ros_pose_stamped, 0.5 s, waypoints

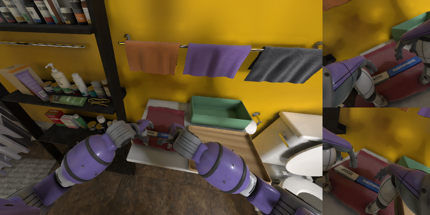R 463 13 35, 7 20 -98, 100 0 7, 80, tips 15 -1 124, 24 94 125, 6 94 125, -10 40 66. L 463 126 34, 7 -21 -98, -100 0 -7, 81, tips 15 2 124, 24 -94 125, 7 -94 125, -10 -40 66. Base. Head 9 45. Camera 174 13 533, 70 11 -70, 16 -99 0
right_pose: {position: {x: 0.4633, y: 0.0135, z: 0.0346}, orientation: {x: -0.701, y: -0.705, z: -0.098, w: 0.048}}
right_gripper: {position: 0.0798}
right_thumb: {thumb_x: 0.0152, thumb_y: -0.0007, thumb_z: 0.1243}
right_index: {index_x: 0.0238, index_y: 0.0939, index_z: 0.1253}
right_middle: {middle_x: 0.0059, middle_y: 0.0942, middle_z: 0.1253}
right_ring: {ring_x: -0.0098, ring_y: 0.0401, ring_z: 0.0663}
left_pose: {position: {x: 0.4632, y: 0.1257, z: 0.0338}, orientation: {x: 0.701, y: -0.705, z: 0.098, w: 0.051}}
left_gripper: {position: 0.0808}
left_thumb: {thumb_x: 0.0146, thumb_y: 0.0015, thumb_z: 0.1240}
left_index: {index_x: 0.0238, index_y: -0.0941, index_z: 0.1251}
left_middle: {middle_x: 0.0067, middle_y: -0.0944, middle_z: 0.1252}
left_ring: {ring_x: -0.0098, ring_y: -0.0400, ring_z: 0.0660}
base: {forward: 0.0000, left: 0.0000, turn_left: 0.000}
head: {pan: 0.161, tilt: 0.779}

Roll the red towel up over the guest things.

right_pose: {position: {x: 0.5228, y: -0.0003, z: 0.0786}, orientation: {x: -0.700, y: -0.707, z: -0.100, w: 0.024}}
right_gripper: {position: 0.0793}
right_thumb: {thumb_x: 0.0150, thumb_y: -0.0001, thumb_z: 0.1243}
right_index: {index_x: 0.0235, index_y: 0.0937, index_z: 0.1255}
right_middle: {middle_x: 0.0059, middle_y: 0.0940, middle_z: 0.1252}
right_ring: {ring_x: -0.0098, ring_y: 0.0401, ring_z: 0.0664}
left_pose: {position: {x: 0.5223, y: 0.1375, z: 0.0781}, orientation: {x: 0.699, y: -0.708, z: 0.099, w: 0.023}}
left_gripper: {position: 0.0804}
left_thumb: {thumb_x: 0.0146, thumb_y: 0.0004, thumb_z: 0.1240}
left_index: {index_x: 0.0238, index_y: -0.0943, index_z: 0.1251}
left_middle: {middle_x: 0.0067, middle_y: -0.0942, middle_z: 0.1252}
left_ring: {ring_x: -0.0098, ring_y: -0.0402, ring_z: 0.0657}
base: {forward: 0.0000, left: -0.0001, turn_left: 0.000}
head: {pan: 0.163, tilt: 0.779}
